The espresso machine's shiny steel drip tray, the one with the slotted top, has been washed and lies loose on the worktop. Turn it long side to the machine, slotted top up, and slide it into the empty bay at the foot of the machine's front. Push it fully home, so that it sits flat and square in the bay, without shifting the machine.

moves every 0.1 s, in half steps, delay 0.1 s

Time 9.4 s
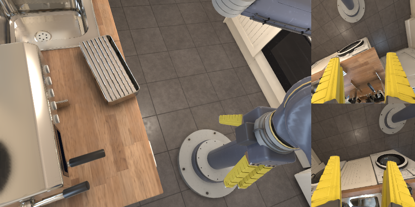C564 R606624453500600500495500400110e575585375 L567607271500600500495500400110e595557190

hold
L491506511500498502500
L480514529498496506500
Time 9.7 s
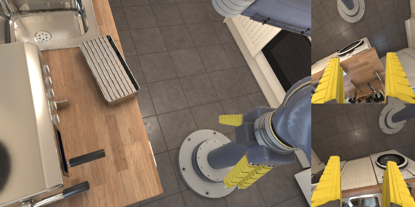C564 R606624453500600500495500400110e575585375 L567607271500600500495500400110e595557190

L464526554497492512500
L451536575497488516500
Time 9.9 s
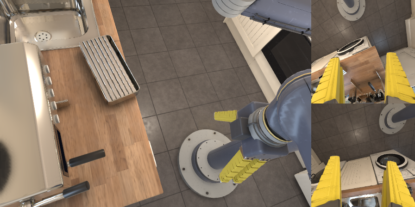C564 R606624453500600500495500400110e575585375 L564609275497600499497499400110e593557193

L442540586497486516500
L440542590497486518500
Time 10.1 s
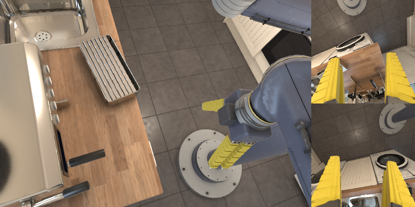C564 R606624453500600500495500400110e575585375 L559613284492600498502498400110e588558200

L440540592497488518500
L440540592497488518500
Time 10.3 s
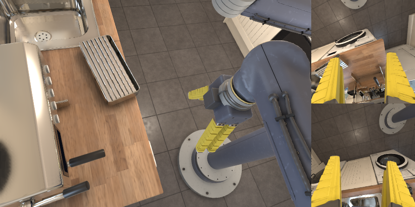C564 R606624453500600500495500400110e575585375 L552617293486599496508497400110e583559209

L440540592497488518500
L442540592497488518500e467526602
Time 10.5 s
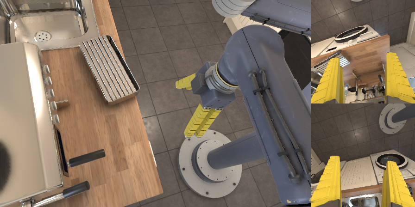C564 R606624453500600500495500400110e575585375 L546622303481598493512495401110e578560220

L442540592497488518500
L440542590497488518500
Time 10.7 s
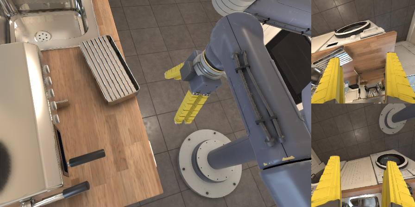C564 R606624453500600500495500400110e575585375 L540626312476597491517495402110e575563231

L440542590497488518500
L440544590497488518500
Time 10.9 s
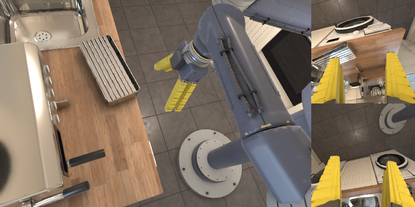C564 R606624453500600500495500400110e575585375 L532631324470594487523494403110e572567248

L440546590497488520500
L440548588497486520500
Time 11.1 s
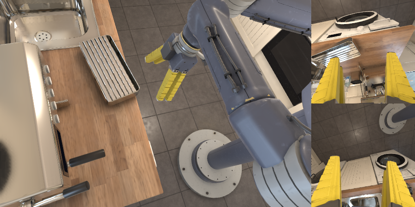C564 R606624453500600500495500400110e575585375 L527635331466593485526494404110e571568255

L440550584497486522500e508554617
L438556582497484522500
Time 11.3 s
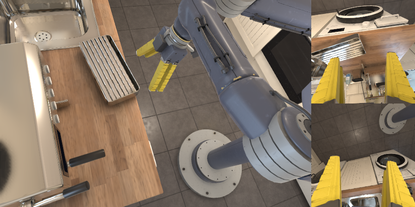C564 R606624453500600500495500400110e575585375 L521640340461590482532495405110e572572267

L439564574496484526500
L442570566494482528500
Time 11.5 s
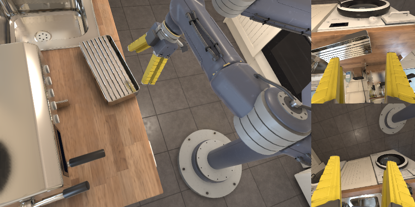C564 R606624453500600500495500400110e575585375 L515646349456587478538496408110e573579280

L453566545494482528500
L466554522496486524500
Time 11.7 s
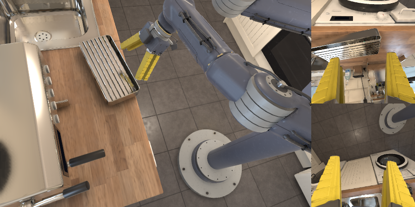C564 R606624453500600500495500400110e575585375 L509653355450582472545497410110e577586293

L480534505497492516500
hold
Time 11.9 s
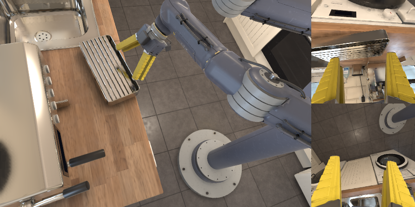C564 R606624453500600500495500400110e575585375 L506659356445578469549499413110e580593301

hold
hold
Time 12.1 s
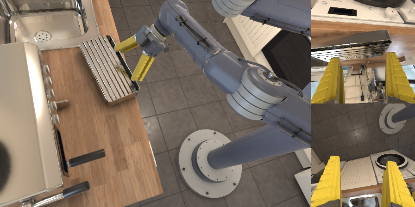C564 R606624453500600500495500400110e575585375 L506659357444577468549500413110e581595303

hold
hold
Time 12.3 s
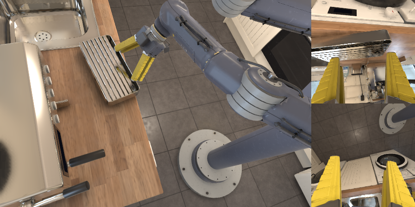C564 R606624453500600500495500400110e575585375 L506659356444577468549500413110e581594303

L496524500
L492548501
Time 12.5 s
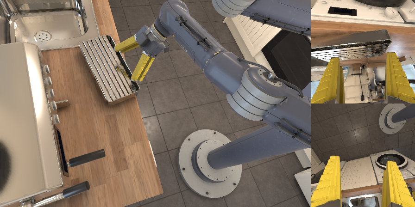C564 R606624453500600500495500400110e575585375 L506660356444577468549500413110e581594303

L492554501
L494542500
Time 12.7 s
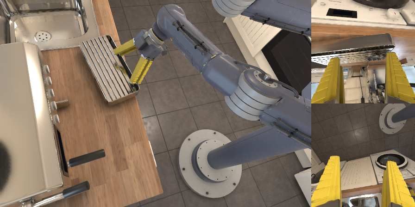C564 R606624453500600500495500400110e575585375 L505666357444577468549500413110e582598304

L496534498
L496530496
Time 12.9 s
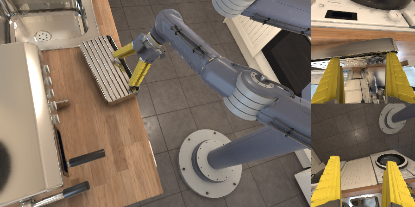C564 R606624453500600500495500400110e575585375 L504670356444577468549500413110e583602306

L499524484
L500522468
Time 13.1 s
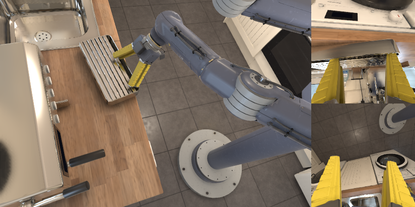C564 R606624453500600500495500400110e575585375 L504670356444577469549500413110e583603305

L502522442
L503520424
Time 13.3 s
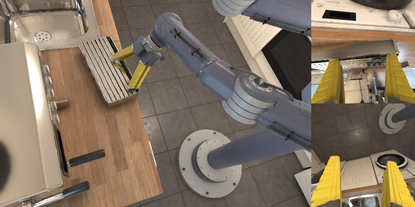C564 R606624453500600500495500400110e575585375 L504670352444577469549500413110e580601299

L501520418500502500500
L501520416
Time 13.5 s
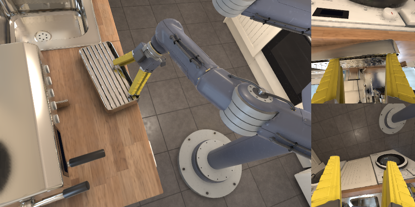C564 R606624453500600500495500400110e575585375 L505670346444577469549500413110e577599294

L501520416
L503520416498500500500
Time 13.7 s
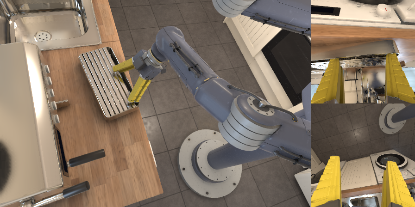C564 R606624453500600500495500400110e575585375 L505670339444577470547501412110e574597285

L502520416
L502520416498500500500
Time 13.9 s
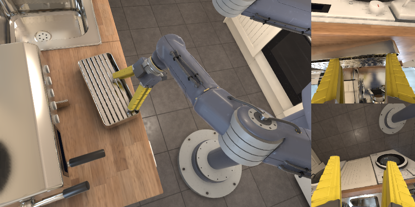C564 R606624453500600500495500400110e575585375 L506670331443577471546501411110e572594277

L504520416
L504520416
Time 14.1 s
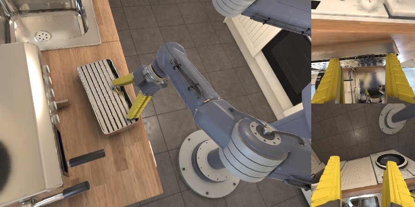C564 R606624453500600500495500400110e575585375 L506670324443577471546501411110e570592269

L504520416498500502500
L504520416
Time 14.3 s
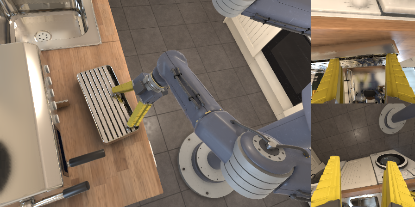C564 R606624453500600500495500400110e575585375 L506670317443577472546501411110e569591262

L504522416498500500500
L504520416
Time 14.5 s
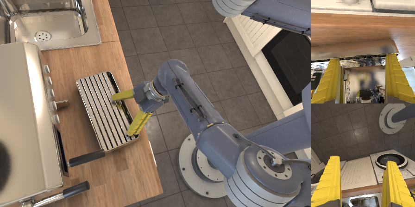C564 R606624453500600500495500400110e575585375 L507670309442577472544501410110e569589254

L504520416
L503520418498500502500
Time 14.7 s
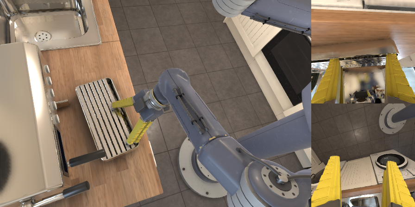C564 R606624453500600500495500400110e575585375 L507670302443577473544501410110e569588247

L502520432
L504522446
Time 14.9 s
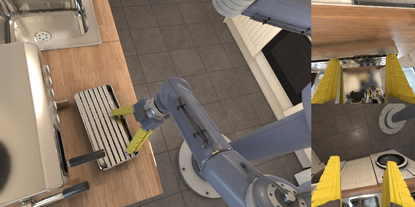C564 R606624453500600500495500400110e575585375 L507670295442577473543501410110e570587241

L500522468
L501520482
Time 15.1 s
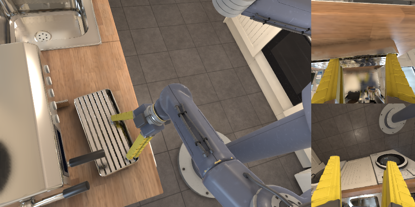C564 R606624453500600500495500400110e575585375 L507670291442577473543501410110e570586236

hold
L501520488
L499520486
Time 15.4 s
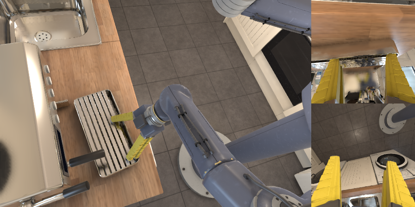C564 R606624453500600500495500400110e575585375 L507670291442577472544500410110e570586236

L483518481
L468518476
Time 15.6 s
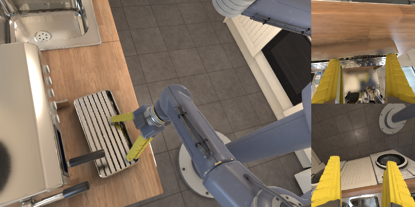C564 R606624453500600500495500400110e575585375 L507670290442577472544500410110e570586236

L461516483
L466516494498502502500
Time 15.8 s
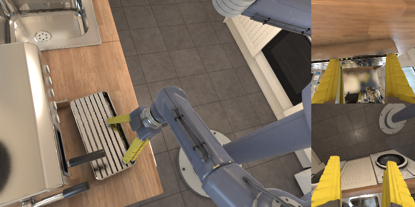C564 R606624453500600500495500400110e575585375 L504670289443577472544500410110e570586235

L473514490498506502500
L473512480500512502500e504518476
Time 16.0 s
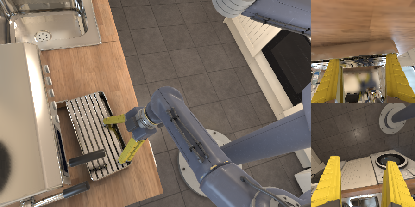C564 R606624453500600500495500400110e575585375 L501670288442577473543500410110e570587235

L472508476500512502500e504516470
R498500500 L477504478498510502500
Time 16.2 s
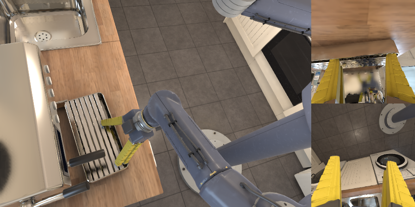C564 R606624453500600500495500400110e575585375 L499670286442577475540500408110e571588233

L489494485498506502500
L500482496
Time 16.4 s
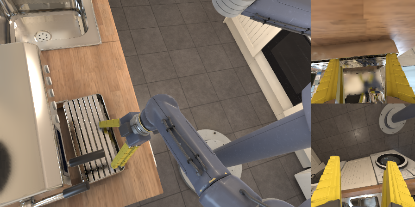C564 R606624453500600500495500400110e575585375 L497670285441577476537500407110e571589231

L509474517500502502500
L514474537
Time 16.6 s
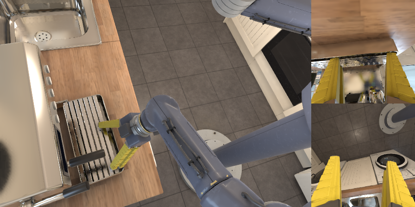C564 R606624453500600500495500400110e575585375 L497668284440577477537500407110e571587230

L515490553
L514506559
